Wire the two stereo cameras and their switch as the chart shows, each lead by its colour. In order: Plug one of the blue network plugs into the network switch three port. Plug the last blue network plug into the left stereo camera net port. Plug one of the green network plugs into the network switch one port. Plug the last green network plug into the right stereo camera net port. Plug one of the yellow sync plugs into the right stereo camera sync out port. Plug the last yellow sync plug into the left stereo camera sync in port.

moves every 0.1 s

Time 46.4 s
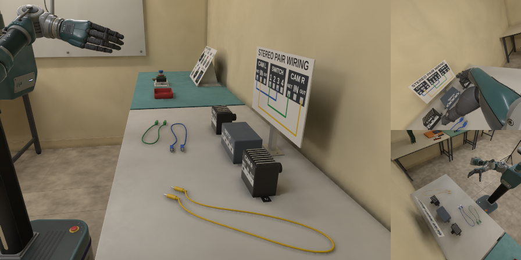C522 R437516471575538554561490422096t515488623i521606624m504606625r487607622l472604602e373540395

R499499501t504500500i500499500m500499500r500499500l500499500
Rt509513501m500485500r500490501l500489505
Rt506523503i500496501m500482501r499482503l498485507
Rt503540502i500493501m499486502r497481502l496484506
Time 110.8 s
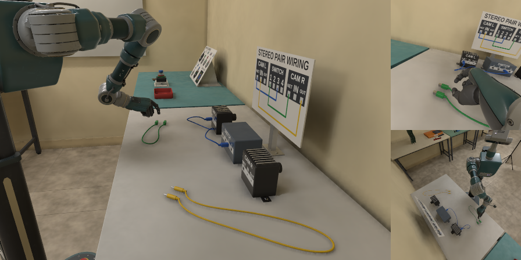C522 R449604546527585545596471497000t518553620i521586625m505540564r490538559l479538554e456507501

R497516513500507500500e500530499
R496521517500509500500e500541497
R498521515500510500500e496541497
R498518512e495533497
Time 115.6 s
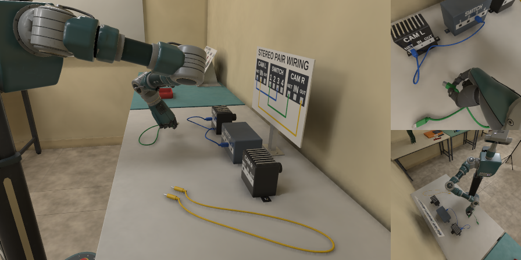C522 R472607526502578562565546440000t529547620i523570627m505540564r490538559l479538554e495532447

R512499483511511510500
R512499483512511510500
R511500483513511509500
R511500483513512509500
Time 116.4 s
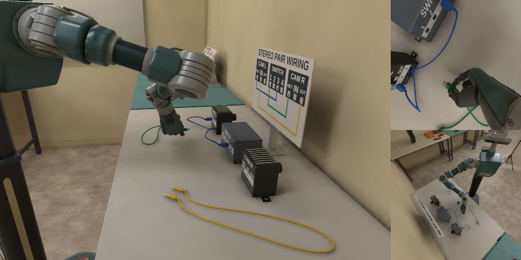C522 R483606513509552585528580447000t529547620i523570627m505540564r490538559l479538554e497533415

R513500480515511506500
R514499479515511505500
R514499479514511504500
R512500483511508503500
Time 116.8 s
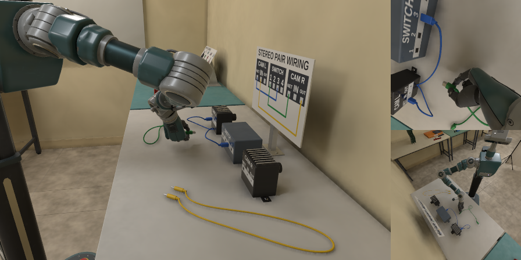C522 R490605504522532592512593464000t529547620i523570627m505540564r490538559l479538554e494532400

R508500488507505502500
R507499491505504501500e490508480
R506499492505504501500e484518476
R508500489505504501500e481519474
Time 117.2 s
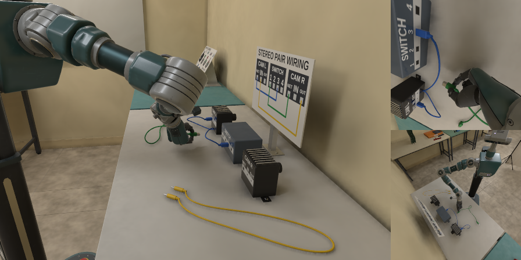C522 R494605500528525593507596472000t529547620i523570627m505540564r490538559l479538554e490535392

R514499486504503500500e488503478
R519499483502502500500e495490483
R521499487
R519501493
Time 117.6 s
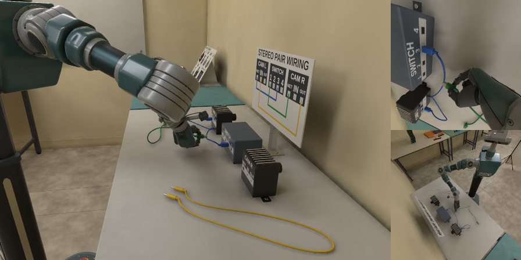C522 R502605494531521593506597476000t529547620i523570627m505540564r490538559l479538554e487534385

R513501498
hold
R500499500
hold
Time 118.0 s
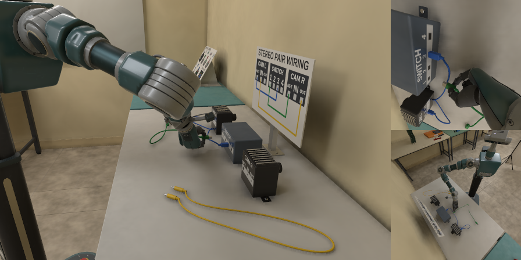C522 R505605493531521593506597476000t529547620i523570627m505540564r490538559l479538554e487533385

hold
hold
hold
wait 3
R508500502499499496500
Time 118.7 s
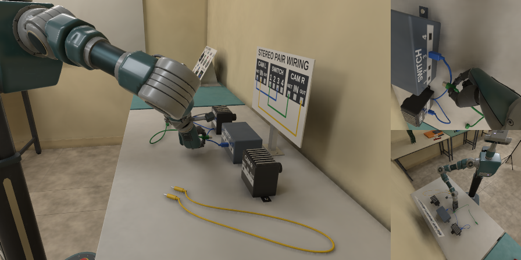C522 R506605493531521593506597476000t529547620i523570627m505540564r490538559l479538554e487533385

R516500503497499493500
R519500503497499493500
R516500502498499495500
R512500501
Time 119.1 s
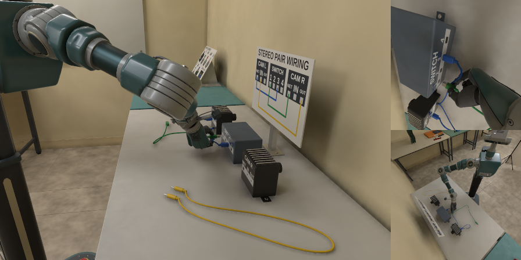C522 R514605495531522593515595473000t529547620i523570627m505540564r490538559l479538554e488534387

R508500501
R506499501
R505499501
R503499501
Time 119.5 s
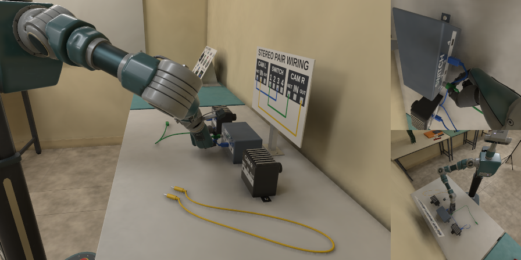C522 R517605495531522593515595473000t529547620i523570627m505540564r490538559l479538554e488534387

R501499500
R500499500
hold
hold
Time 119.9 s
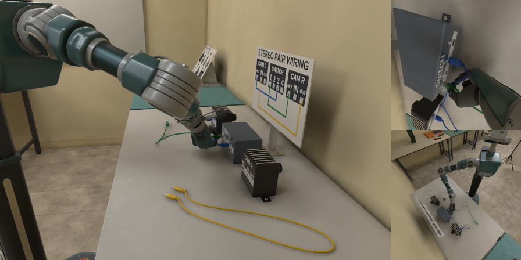C522 R517605495531522593515595473000t528547620i522570627m505540564r490538559l479538554e488534388

R501499500497500499500
R502498501496500499500
R502498501499500500500
R501499500503500500500
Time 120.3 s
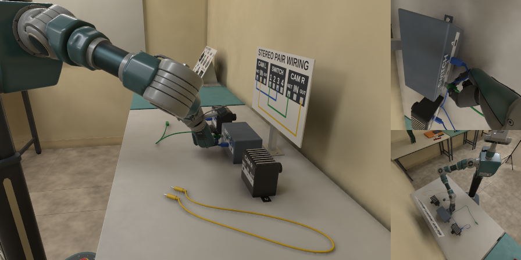C522 R518605495531524592515594470000t528547620i522570627m505540564r490538559l479538554e489534388

R502500500505500500500
R503499500506500500500
R502499500502500500500
R500499500497500500500
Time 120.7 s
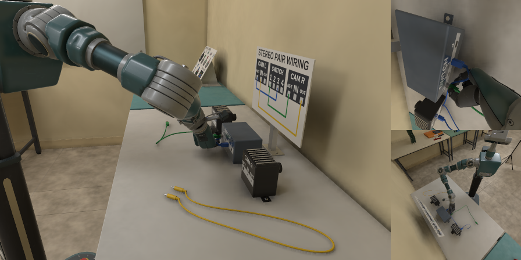C522 R519605495531520593515596474000t528547620i522570627m505540564r490538559l479538554e488534387

R500498502494500499500
R500499502493500499500
R500499501497500499500
R500499500502500500500
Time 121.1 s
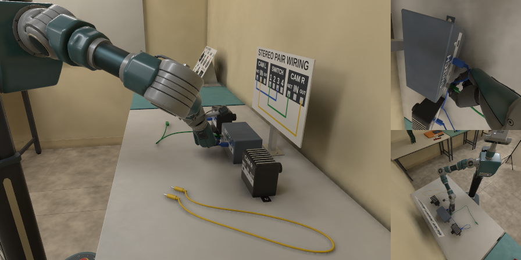C522 R519605496531526591516594468000t528547620i522570627m505540564r490538559l479538554e489534389

R500499499506500500500
R500499499507500500500
R500499500502500500500
R500499500497500500500
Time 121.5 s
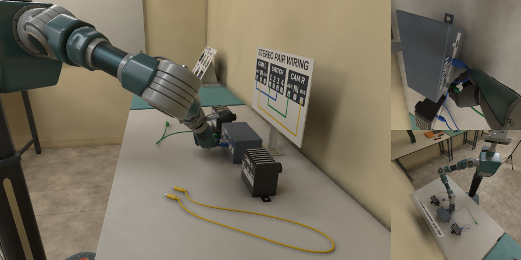C522 R519605496531521593515595474000t528547620i522570627m505540564r490538559l479538554e488534388

hold
hold
R499499500
hold
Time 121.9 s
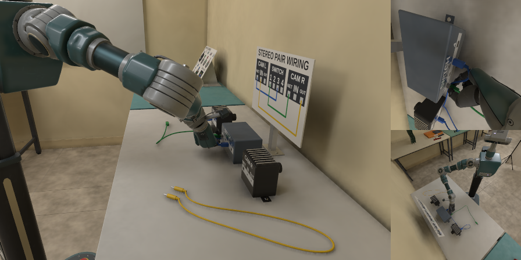C522 R520605496531522592515595472000t528547620i522570627m505540564r490538559l479538554e489534388

hold
R500499500494500498500
R500499500489500498500
R500499500494499499500
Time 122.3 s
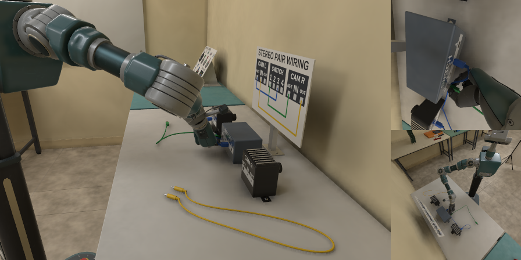C522 R520605495532530590516592464000t528547620i522570627m505540564r490538559l479538554e489534390

R500499500503499500500
R500500498510500501500
R500501498512500502500
R500500499504500501500
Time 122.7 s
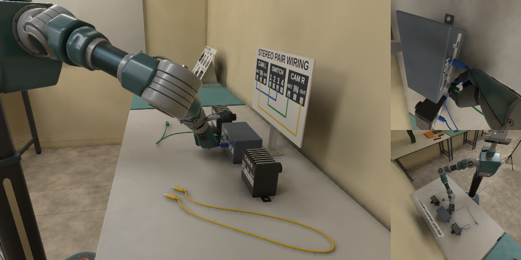C522 R520605495531519593514596476000t528547620i522570627m505540564r490538559l479538554e488534388

R500499500496500499500e503496504
R500498501495500498500
R499499501497499499500
hold
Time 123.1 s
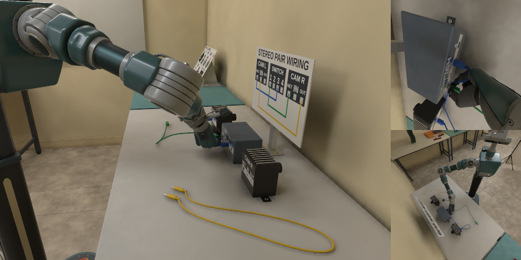C522 R520606495531524592516594470000t528547620i522570627m505540564r490538559l479538554e489533389

hold
hold
R500499501
hold
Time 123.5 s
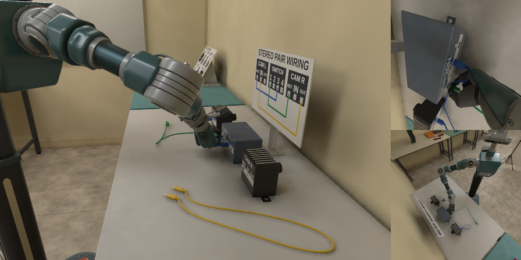C522 R520606495531524592516594470000t528547620i522570627m505540564r490538559l479538554e489533389

hold
hold
R500498501495500499500
R500497501491500498500
